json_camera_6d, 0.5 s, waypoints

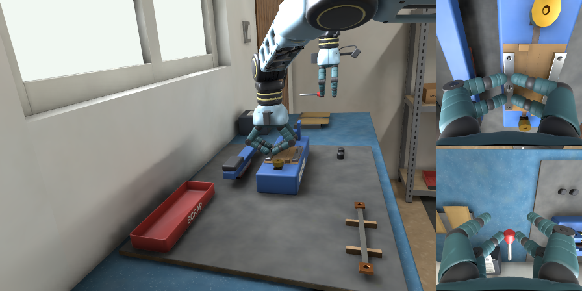R 355 -175 1006, 10 95 30, -35 31 -88, 57, tips 19 -37 131, 19 37 131, -19 16 131, -19 -16 131. L 138 24 796, 10 95 31, 93 2 -37, 4, tips 19 10 109, 19 -11 109, -19 -11 109, -19 10 109. Base. Camera 336, -10 -95 -30
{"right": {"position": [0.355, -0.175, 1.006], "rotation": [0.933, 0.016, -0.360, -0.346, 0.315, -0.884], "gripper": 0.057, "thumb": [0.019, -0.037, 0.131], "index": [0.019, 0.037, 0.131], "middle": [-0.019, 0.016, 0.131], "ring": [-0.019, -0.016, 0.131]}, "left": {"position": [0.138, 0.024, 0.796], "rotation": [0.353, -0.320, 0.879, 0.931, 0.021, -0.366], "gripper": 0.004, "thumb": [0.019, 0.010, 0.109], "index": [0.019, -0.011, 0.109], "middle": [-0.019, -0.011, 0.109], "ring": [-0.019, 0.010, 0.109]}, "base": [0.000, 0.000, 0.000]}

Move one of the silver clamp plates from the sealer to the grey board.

{"right": {"position": [0.355, -0.175, 1.006], "rotation": [0.930, 0.019, -0.367, -0.354, 0.314, -0.881], "gripper": 0.058, "thumb": [0.019, -0.037, 0.131], "index": [0.019, 0.037, 0.131], "middle": [-0.019, -0.001, 0.124], "ring": [-0.019, 0.001, 0.124]}, "left": {"position": [0.137, 0.012, 0.791], "rotation": [0.354, -0.309, 0.883, 0.931, 0.021, -0.366], "gripper": 0.000, "thumb": [0.019, 0.005, 0.106], "index": [0.019, -0.003, 0.104], "middle": [-0.019, -0.003, 0.105], "ring": [-0.019, 0.003, 0.104]}, "base": [0.001, 0.000, -0.001]}
